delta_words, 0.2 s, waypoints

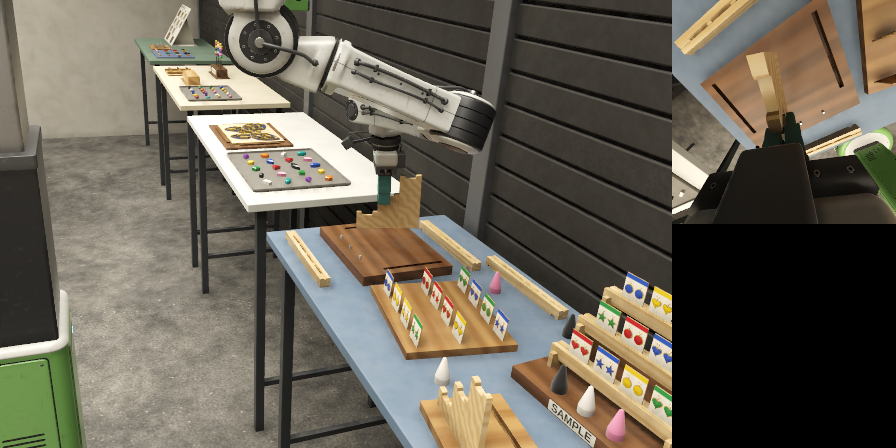R 141 524 1440, 5 100 0, 1 0 -100, 8. Base. Camera 671, 2 38 92, 100 -5 0

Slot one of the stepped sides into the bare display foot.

R left 11 down 7 away 52 ccw 8 close 8 B500500500
